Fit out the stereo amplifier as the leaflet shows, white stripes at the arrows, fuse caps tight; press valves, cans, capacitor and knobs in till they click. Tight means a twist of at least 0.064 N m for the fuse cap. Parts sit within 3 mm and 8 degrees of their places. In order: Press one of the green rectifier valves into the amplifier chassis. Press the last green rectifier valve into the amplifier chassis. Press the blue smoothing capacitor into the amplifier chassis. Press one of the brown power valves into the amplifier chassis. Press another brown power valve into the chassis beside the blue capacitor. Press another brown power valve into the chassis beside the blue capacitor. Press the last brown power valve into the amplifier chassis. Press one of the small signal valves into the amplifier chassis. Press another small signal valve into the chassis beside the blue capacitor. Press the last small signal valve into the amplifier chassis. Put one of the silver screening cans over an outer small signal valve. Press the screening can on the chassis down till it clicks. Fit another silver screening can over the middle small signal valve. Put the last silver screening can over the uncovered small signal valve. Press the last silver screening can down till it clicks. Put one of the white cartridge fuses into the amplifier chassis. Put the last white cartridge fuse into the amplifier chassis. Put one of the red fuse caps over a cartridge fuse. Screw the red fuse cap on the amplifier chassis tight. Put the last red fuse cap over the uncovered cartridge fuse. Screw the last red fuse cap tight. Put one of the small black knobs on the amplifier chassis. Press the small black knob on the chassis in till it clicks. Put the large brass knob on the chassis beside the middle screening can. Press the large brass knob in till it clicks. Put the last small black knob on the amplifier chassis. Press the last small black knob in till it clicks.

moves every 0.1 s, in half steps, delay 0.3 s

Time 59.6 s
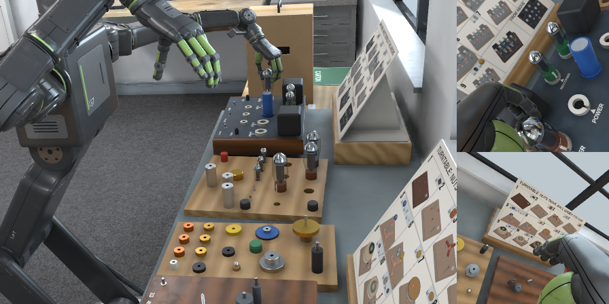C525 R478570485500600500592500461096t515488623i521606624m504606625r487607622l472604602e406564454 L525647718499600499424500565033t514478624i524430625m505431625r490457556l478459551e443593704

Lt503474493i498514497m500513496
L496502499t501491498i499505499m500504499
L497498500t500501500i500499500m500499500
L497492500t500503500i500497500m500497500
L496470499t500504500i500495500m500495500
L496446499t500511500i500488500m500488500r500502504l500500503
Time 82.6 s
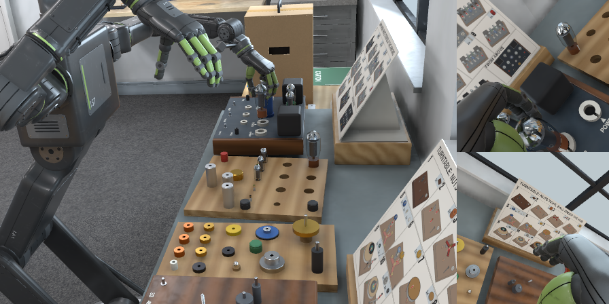C525 R478570486500600500592500461096t515488623i521606624m504606625r487607622l472604602e406564454 L517643660500600500412500547033t515479624i524430626m506430625r490458556l478458551e431589710

L501504498499496502500t504466488i497519494m499516494
L500508497499496502500t504465488
L498508499
L497508500498498499500
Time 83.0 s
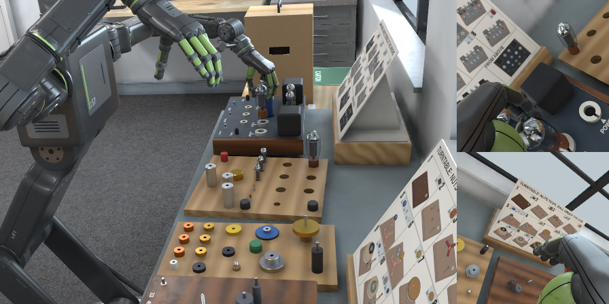C525 R478570486500600500592500461096t515488623i521606624m504606625r487607622l472604602e406564454 L517643660499600499411500546033t516479624i524430626m506431625r490457556l478458551e431589710

L497508500
L497510500
L497512500
L497516500
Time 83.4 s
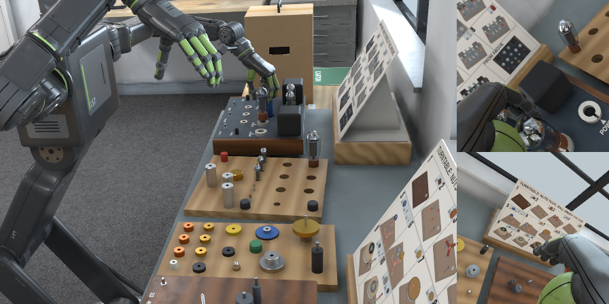C525 R478570486500600500592500461096t515488623i521606624m504606625r487607622l472604602e406564454 L518645660499600498410500544033t516479624i523430626m505431625r490457556l478458551e432589710

L496520502
L494522501
L493526502
L495530504
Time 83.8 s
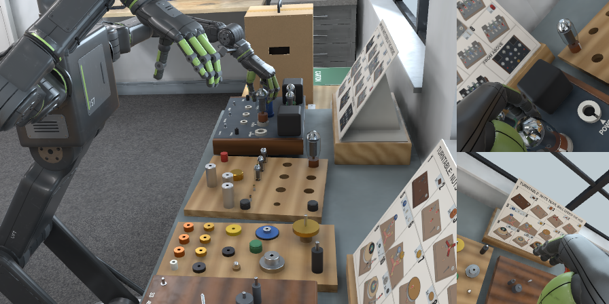C525 R478570486500600500592500461096t515488623i521606624m504606625r487607622l472604602e406564454 L518646660500600498410501544033t516479624i523430625m505431625r490457556l478458551e432590710

L495532504
L496528502
L493524502
L496516502
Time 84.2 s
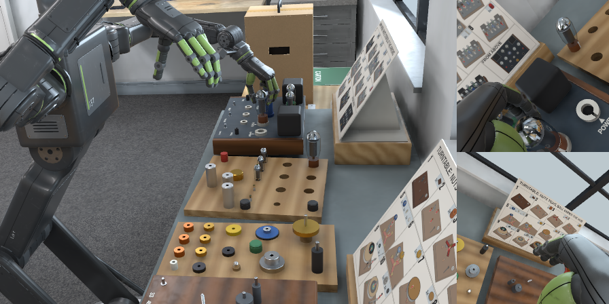C525 R478570486500600500592500461096t515488623i521606624m504606625r487607622l472604602e406564454 L518648660501600498410501544033t516478624i523430625m505431625r490457556l478458551e432590710

L496506502
L496506502
L496506502
hold
hold
